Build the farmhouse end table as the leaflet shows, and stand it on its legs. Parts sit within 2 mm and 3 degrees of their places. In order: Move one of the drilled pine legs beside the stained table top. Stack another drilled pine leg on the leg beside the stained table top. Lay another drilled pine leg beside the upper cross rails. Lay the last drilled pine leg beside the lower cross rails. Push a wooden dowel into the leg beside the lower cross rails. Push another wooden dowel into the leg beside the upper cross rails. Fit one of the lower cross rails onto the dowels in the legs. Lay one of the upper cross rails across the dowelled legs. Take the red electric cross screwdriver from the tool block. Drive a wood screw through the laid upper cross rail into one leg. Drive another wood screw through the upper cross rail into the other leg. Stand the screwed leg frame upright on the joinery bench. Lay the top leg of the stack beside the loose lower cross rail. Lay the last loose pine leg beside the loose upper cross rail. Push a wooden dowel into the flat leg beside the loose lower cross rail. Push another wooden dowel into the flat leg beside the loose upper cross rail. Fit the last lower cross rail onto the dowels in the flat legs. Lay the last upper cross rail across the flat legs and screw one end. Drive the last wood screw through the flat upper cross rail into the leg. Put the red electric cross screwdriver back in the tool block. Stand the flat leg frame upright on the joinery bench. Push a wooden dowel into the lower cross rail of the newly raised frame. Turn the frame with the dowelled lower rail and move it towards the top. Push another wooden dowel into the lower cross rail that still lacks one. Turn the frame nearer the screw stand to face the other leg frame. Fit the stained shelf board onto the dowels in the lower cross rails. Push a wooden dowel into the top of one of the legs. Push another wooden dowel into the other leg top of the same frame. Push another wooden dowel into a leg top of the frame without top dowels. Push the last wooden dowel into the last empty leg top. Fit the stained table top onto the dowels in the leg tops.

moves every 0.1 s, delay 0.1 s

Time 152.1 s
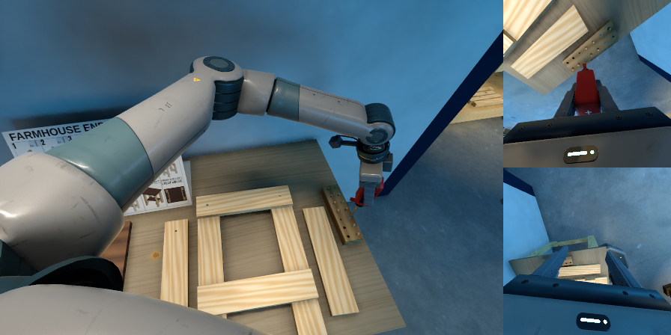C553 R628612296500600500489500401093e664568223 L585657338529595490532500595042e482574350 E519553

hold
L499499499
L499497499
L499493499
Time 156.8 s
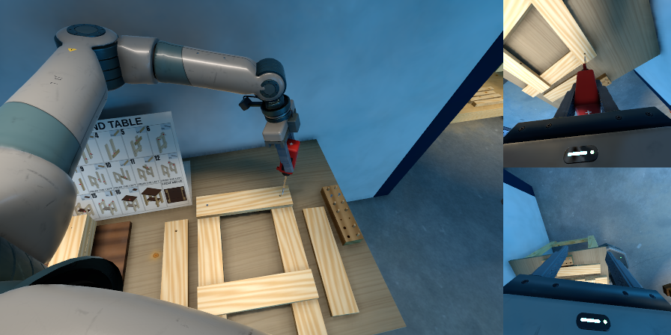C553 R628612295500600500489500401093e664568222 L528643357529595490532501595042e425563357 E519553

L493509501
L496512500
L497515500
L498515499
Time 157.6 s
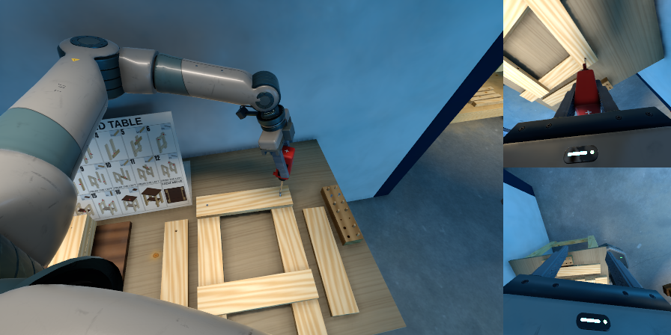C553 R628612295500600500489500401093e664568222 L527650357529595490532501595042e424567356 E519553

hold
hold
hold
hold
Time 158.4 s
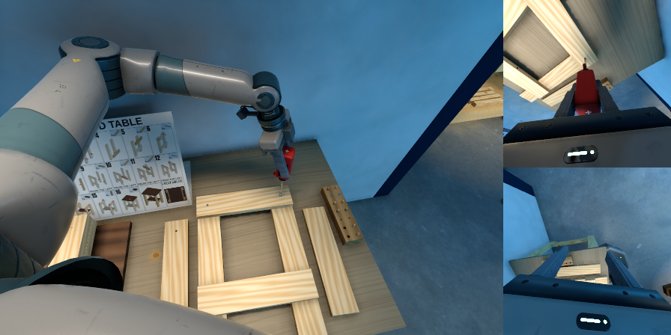C553 R628612296500600500489500401093e664568222 L527650358529595490532500595042e424568356 E519553

L498508499
hold
hold
L497509499500500500500
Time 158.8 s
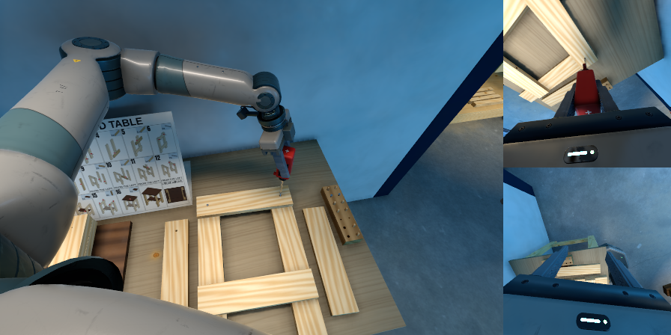C553 R628612296500600500489500401093e664568223 L527650358530595490532500595042e424568357 E519553

hold
hold
hold
L499507499
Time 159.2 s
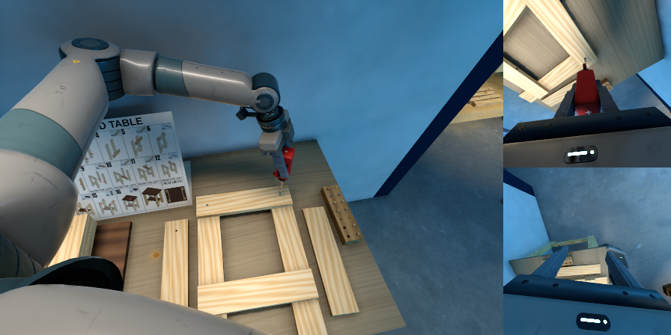C553 R628612296500600500489500401093e664568223 L527651358530595490532500595042e424568356 E519553

L498507498
hold
hold
L498507499
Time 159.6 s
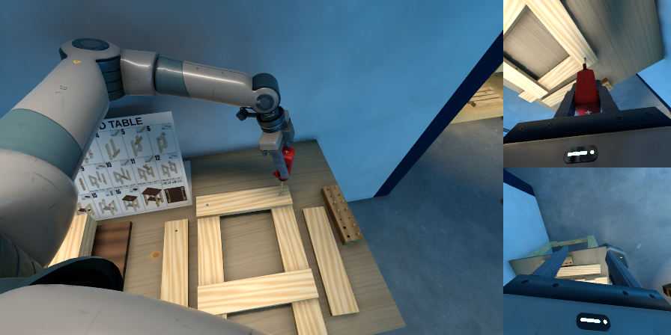C553 R628612296500600500489500401093e664568223 L527651358530595490532500595042e424568356 E519553

L498507499
L498508499
hold
hold
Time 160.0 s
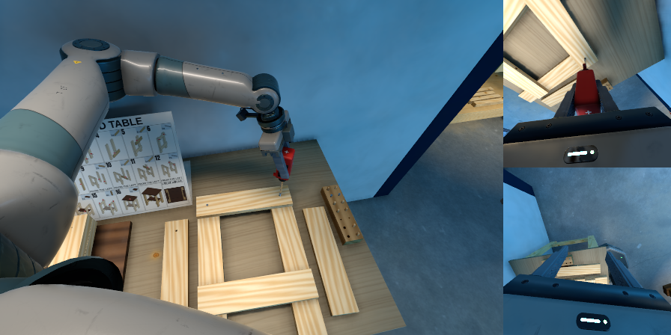C553 R628612296500600500489500401093e664568223 L527651358530595490531500595042e424568356 E519553

hold
L498507499
L498507499
L498507499
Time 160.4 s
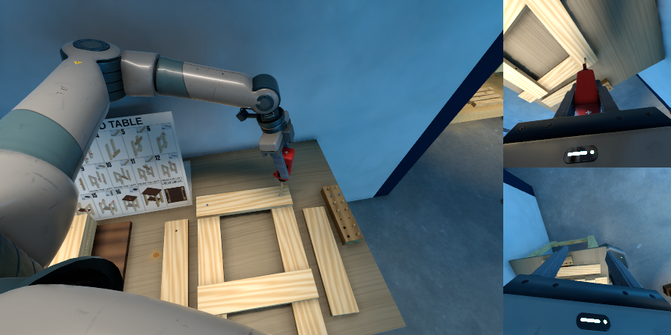C553 R628612296500600500489500401093e664568223 L527652358530595490531500595042e424569356 E519553

hold
L498507499
L498507499
hold
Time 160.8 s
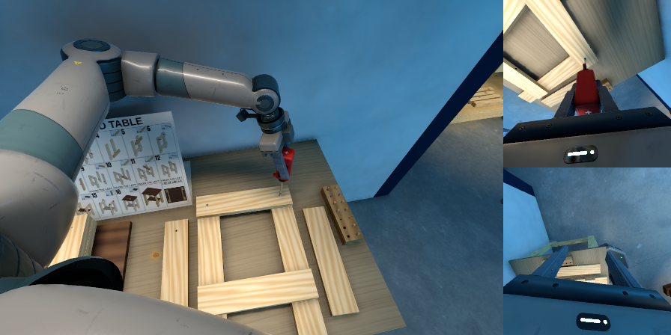C553 R628612296500600500489500401093e664568223 L527652358530595490531500595042e424569356 E519553

L498507499
hold
L498507499
hold
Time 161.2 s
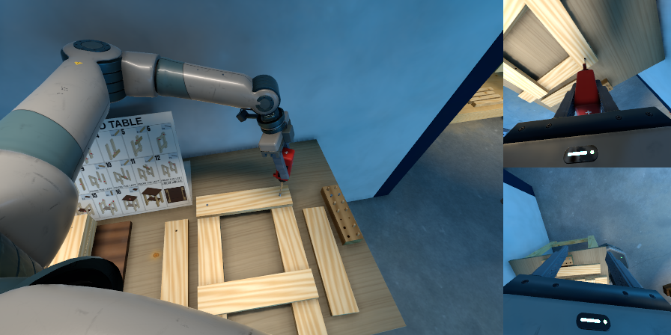C553 R628612296500600500489500401093e664568223 L527652358530595490531500595042e424569356 E519553

L498508499
hold
hold
hold
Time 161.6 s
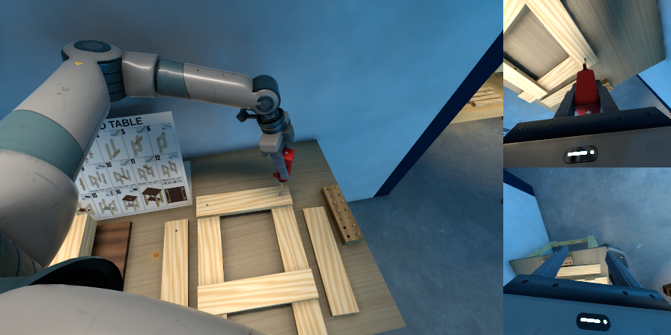C553 R628612296500600500489500401093e664568223 L527653358530595490531501595042e424569356 E519553

L498508498
hold
hold
L498508499
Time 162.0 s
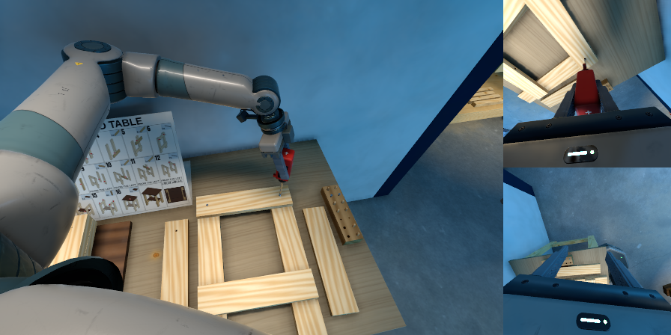C553 R628612296500600500489500401093e664568223 L527653358530595490531500595042e425569356 E519553

hold
L498508499
hold
hold
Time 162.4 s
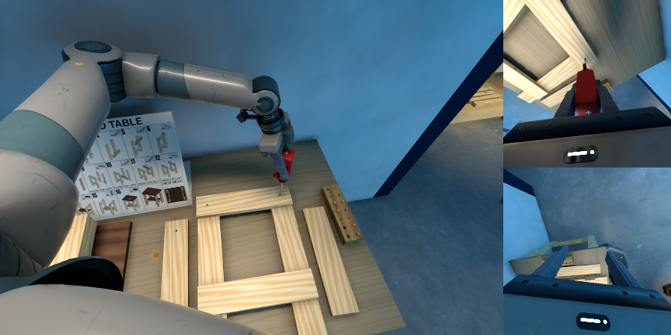C553 R628612296500600500489500401093e664568223 L527653358530595490531501595042e425569356 E519553

L498508498
hold
L498508498
L498509499
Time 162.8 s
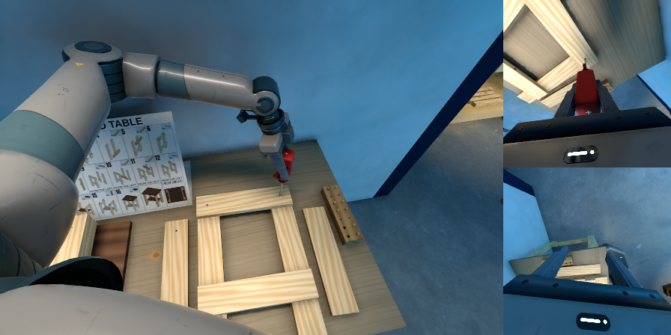C553 R628612296500600500489500401093e664568223 L527653358530595490531500595042e425570356 E519553

hold
hold
hold
L498509498
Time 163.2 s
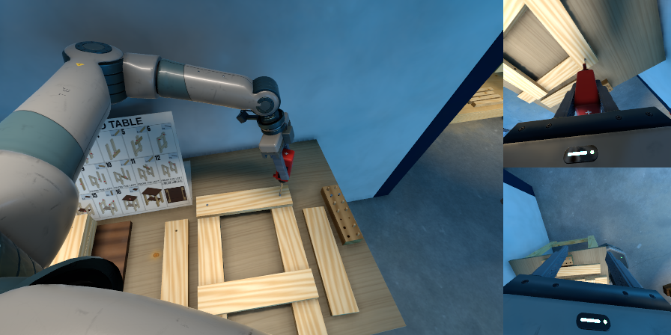C553 R628612296500600500489500401093e664568223 L527653358530595490531501595042e425570356 E519553

hold
L498509498
hold
L498509499
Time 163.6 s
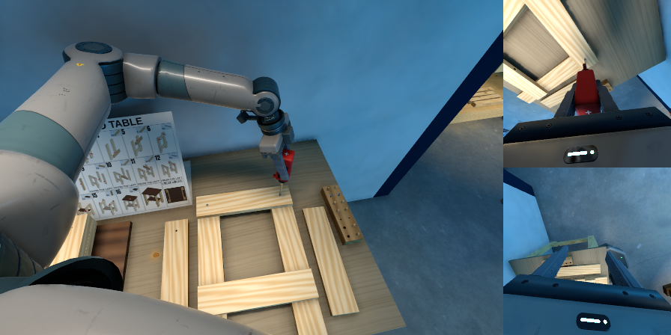C553 R628612296500600500489500401093e664568223 L527654358530595490531500595042e425570356 E519553

hold
L498509499
hold
L498510498
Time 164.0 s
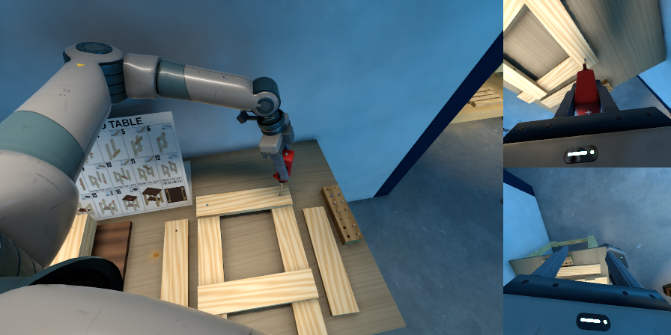C553 R628612296500600500489500401093e664568223 L527654358530595490531501595042e425570356 E519553

hold
hold
hold
L497510499
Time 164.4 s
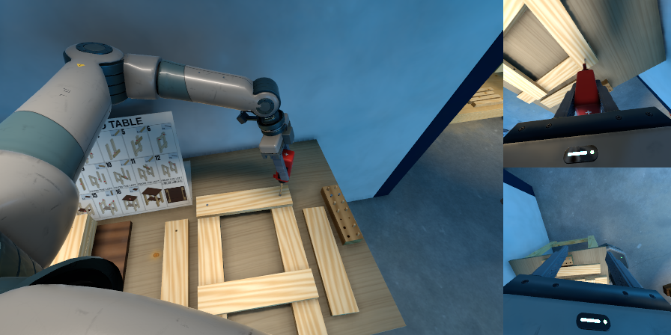C553 R628612296500600500489500401093e664568223 L527654358530595490531500595042e425570356 E519553

hold
hold
L498510498
L498510498
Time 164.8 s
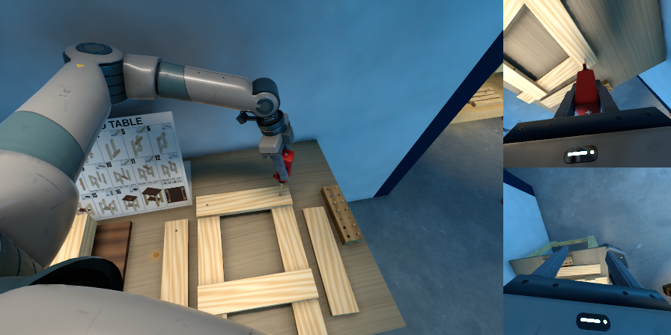C553 R628612296500600500489500401093e664568223 L527654358530595490531501595042e425570356 E519553

hold
L498510499
hold
L498511499
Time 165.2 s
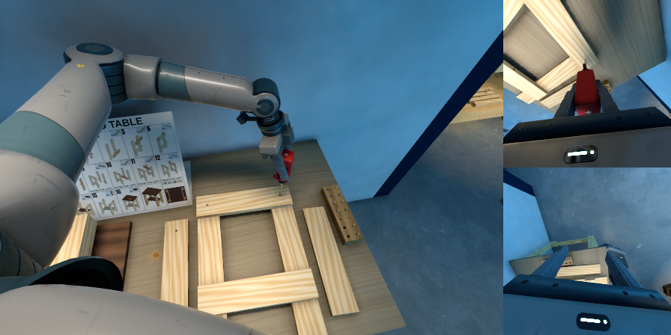C553 R628612296500600500489500401093e664568223 L527654358530595490531501595042e425570356 E519553

hold
hold
hold
L497511498
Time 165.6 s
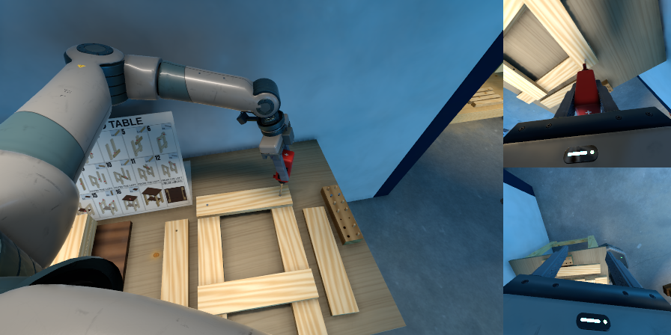C553 R628612296500600500489500401093e664568223 L527655358530595490531501595042e425570356 E519553

hold
L497511498
hold
L498511499
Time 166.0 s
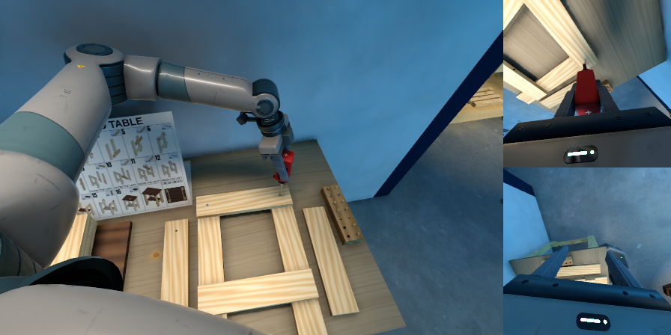C553 R628612296500600500489500401093e664568223 L527655358530595490530500595042e425571356 E519553

hold
hold
hold
hold
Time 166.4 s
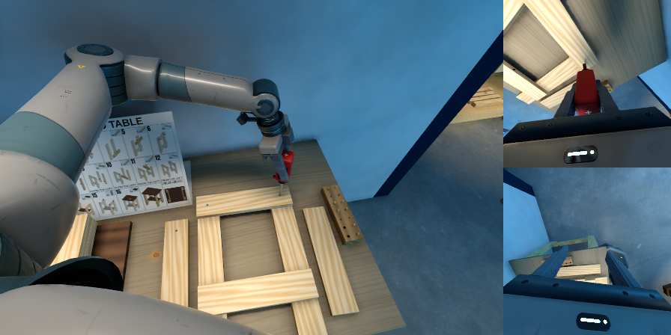C553 R628612296500600500489500401093e664568223 L527655358530595490530501595042e425571356 E519553

L498512498
L498513498
hold
hold
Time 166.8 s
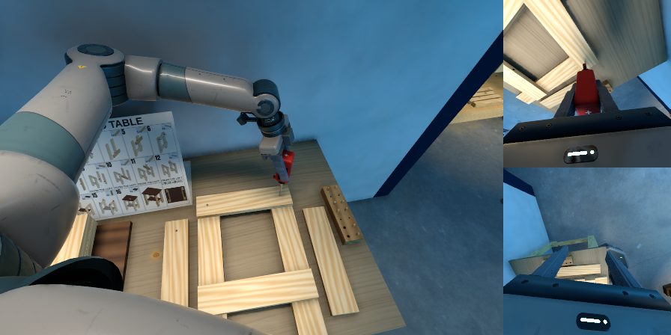C553 R628612296500600500489500401093e664568223 L527655358530595490530500595042e425571356 E519553

hold
L497513499
hold
hold
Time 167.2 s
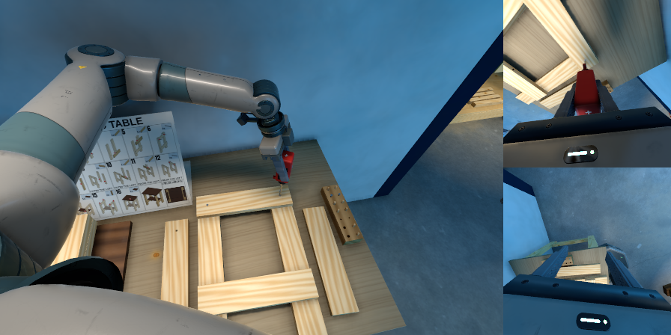C553 R628612296500600500489500401093e664568223 L527655358530595490530501595042e425571356 E519553

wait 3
L498512498
hold
hold
R494502503500500501511 L498505498e501501500
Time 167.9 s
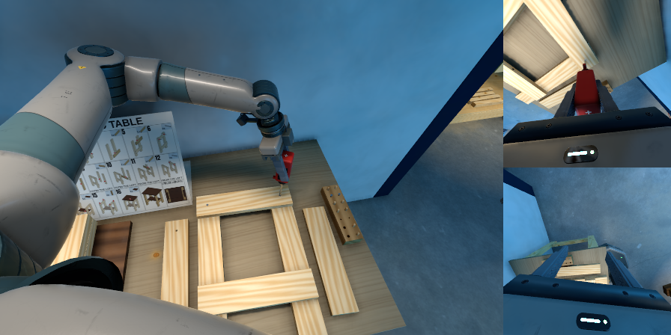C553 R628612296500600500489500401093e664568223 L527656358530595490530501595042e425571356 E519553

R486506506500499502500 L498498498e500495501
R473512511500499505500 L497483499
R460518515500498507500 L497468499
R445525520500497510500 L492458499
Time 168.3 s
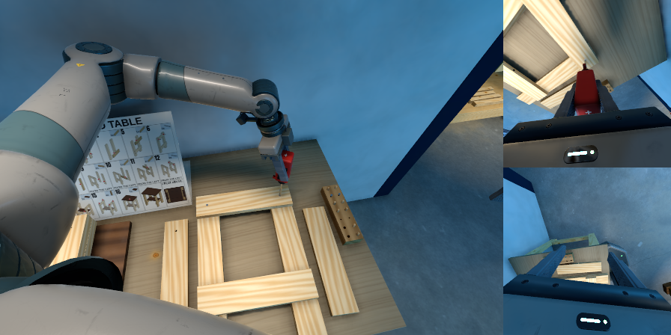C553 R622615298496600500490500401104e663571226 L526652357530595490532501595042e424568355 E519553

R433530524500497513500 L486456498
R425534527500496514500 L475460498
R422536530500496515500 L464460500
R421536531500496515500e475539545 L451457501e452475489
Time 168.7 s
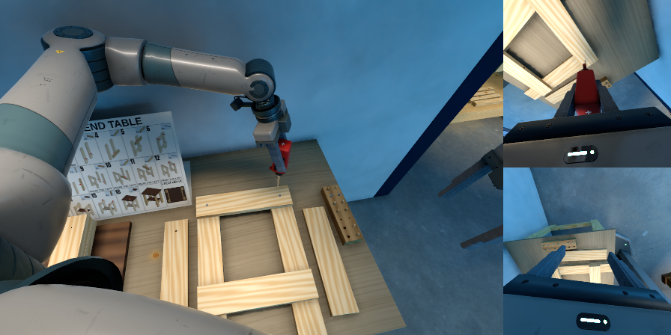C553 R601625306482598499494498400104e658581239 L521640357530595490532500595042e417561355 E519553

R421536531500497516500 L440452501e442473482
R421536530500497516500 L433447500e436470477
R421536529500497515500 L429444499e437471472
R421536529501496515500 L428444499e438473468
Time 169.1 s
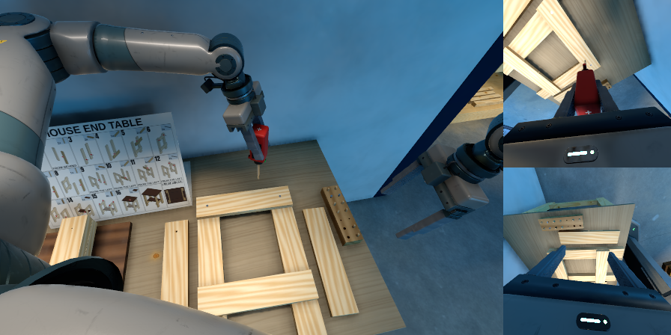C553 R577637316466594497498496400104e649594252 L502625358530595490532500595042e399553348 E519553

R422535530501496515500 L428443500
R422535530501496516500 L429443500
R423536530500497516500 L429443499
R423535530501497515500 L428443499
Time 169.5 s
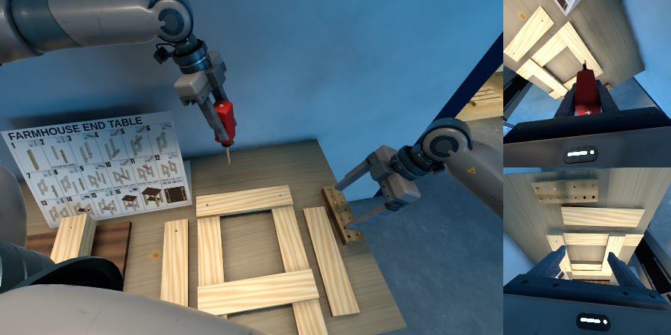C553 R553648325452587495503496400104e637607263 L480607358530595490532500595042e380545336 E519553

R423535530501497515500 L428443500
R423535530501497515500 L429443500e459487459
R424535530501497515500 L430444500
R425535530501497515500 L436448499
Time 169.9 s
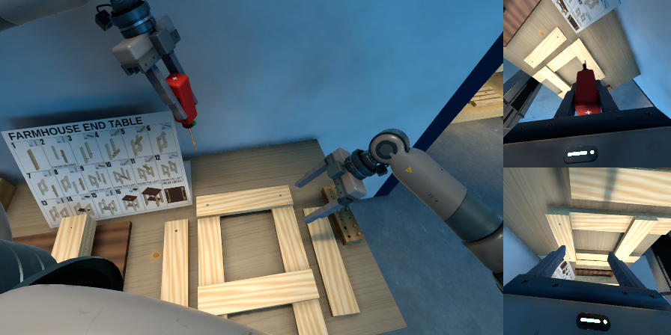C553 R529659335438578493507497400104e620618271 L459591358530595490532500595042e366542323 E519553

R425535530501497515500 L444454499
R425535530500497515500 L458464499
R427534529500497515500 L471474499
R433531527501497514500 L484485499
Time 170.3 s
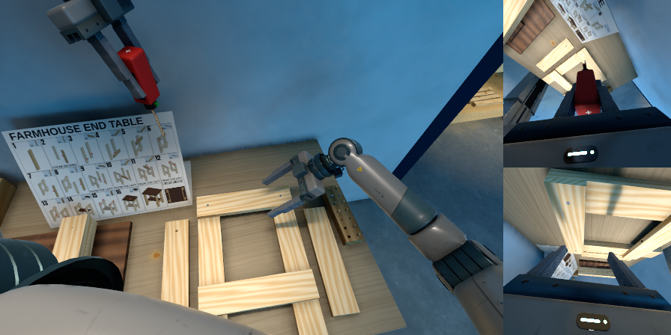C553 R506670345427567489512497401104e600626279 L444579358530595490532500595042e360541315 E519553

R442527523501498512500
R457520517501499509500
R470513512501500506500 L500497498
R484507506501500503500
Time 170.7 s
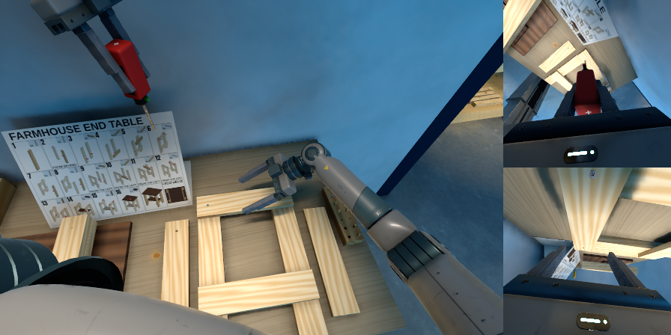C553 R490677351420558488514499401104e584629284 L442577358530595490532500595042e360541314 E519553

hold
hold
hold
hold
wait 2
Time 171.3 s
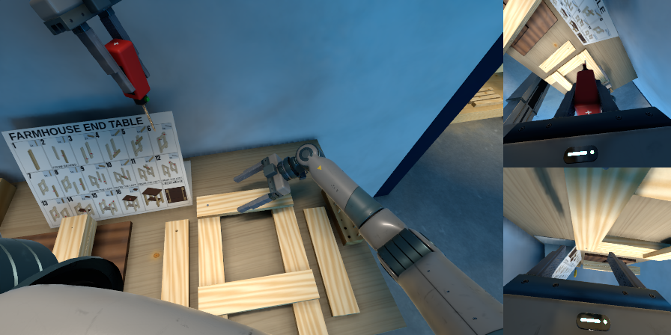C553 R488678352419558488514500401104e582629284 L442577358530595490532500595042e360541314 E519553

L501498498
L503498497
hold
hold
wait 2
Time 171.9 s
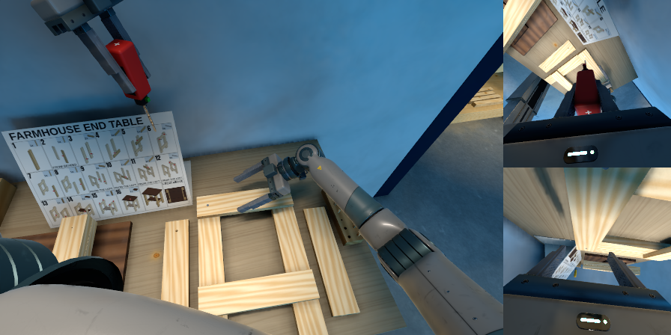C553 R488678352419558488514500401104e582629284 L442577358530595490532500595042e360541314 E519553

R500505499
R500511499
R500522499
R501530499500499501500
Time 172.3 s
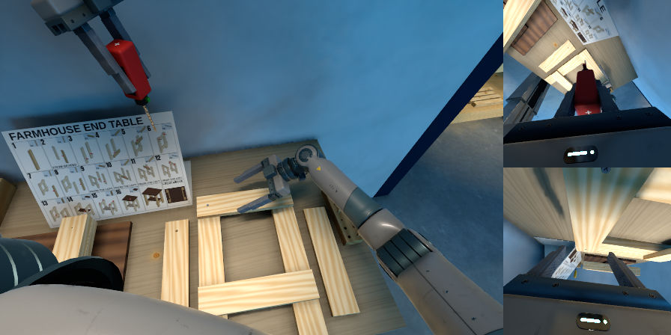C553 R488681352419558488514500401104e581629284 L442577358530595490532500595042e360541314 E519553

R501535499
R500535499
R500530499
R501523499
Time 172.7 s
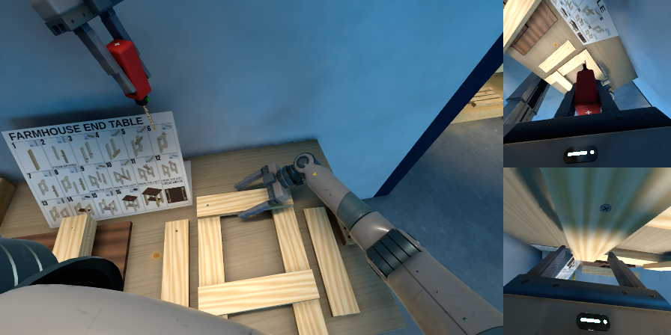C553 R488692352419557487515500401104e575630285 L442577358530595490532500595042e360541314 E519553

R501514499
hold
hold
R500499498501500499460
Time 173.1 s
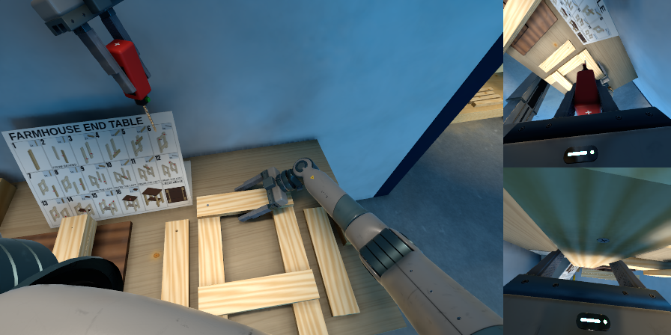C553 R488696352419557487515500401104e573630285 L442577358530595490532500595042e360541314 E519553

R500499498500500499460
R500499498500500500460
R501499499500500500460
R501499499500500500490
R501499499500500500490
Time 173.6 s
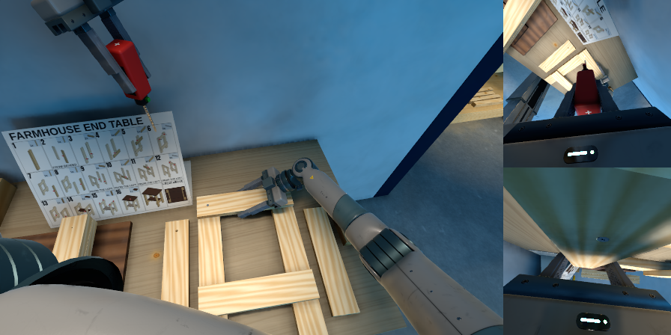C553 R488696352419557487515500401076e573630285 L442577358530595490532500595042e360541315 E519553

R501499499500500500490
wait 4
R500493501502500500500
R500485503504500501500
R499469507508500501500
R498451511513500502500
R498438514517500503500e525498495
